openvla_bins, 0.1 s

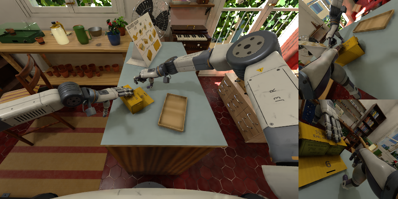R -44 -83 686, -34 58 74, -93 -34 -16, 36, tips 15 12 111, 15 81 113, 6 44 74, -10 40 66, -21 39 60. L -164 35 585, 15 55 82, -75 61 -27, 96, tips 17 31 114, 27 -144 96, 5 -157 98, -17 -146 96, -39 -126 82. Base. Head 0 49. Camera 1342, 0 -66 -75

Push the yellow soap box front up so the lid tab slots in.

128 128 128 128 128 128 96 128 128 128 128 128 128 128 128 128 128 128 128 128 128 128 128 128 128 128 128 128 255 128 128 128 127 129 129 128 129 129 127 128 127 128 128 128 128 128 128 128 128
